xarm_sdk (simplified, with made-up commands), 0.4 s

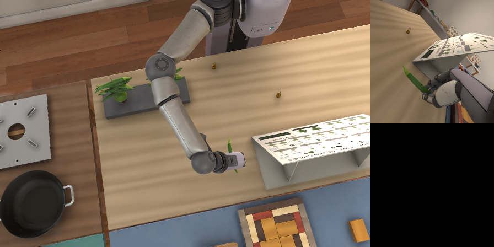R 522 -192 68, -7 6 -100, 8 100 5, 6, tips 13 28 104, 19 46 106, 5 47 105, -9 35 48. Base. Camera 699 -352 1109, -31 3 -95, 19 98 -3
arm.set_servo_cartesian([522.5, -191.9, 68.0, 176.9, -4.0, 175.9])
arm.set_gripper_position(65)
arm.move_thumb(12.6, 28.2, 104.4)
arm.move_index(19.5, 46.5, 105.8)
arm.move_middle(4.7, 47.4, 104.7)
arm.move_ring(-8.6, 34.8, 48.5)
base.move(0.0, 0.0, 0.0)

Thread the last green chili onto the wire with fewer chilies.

arm.set_servo_cartesian([518.3, -223.1, 161.9, 177.2, -4.0, 144.6])
arm.set_gripper_position(0)
arm.move_thumb(13.8, 42.8, 99.6)
arm.move_index(17.9, 38.0, 102.7)
arm.move_middle(4.5, 41.6, 101.9)
arm.move_ring(-8.6, 34.9, 48.2)
base.move(0.0, -0.1, 0.0)
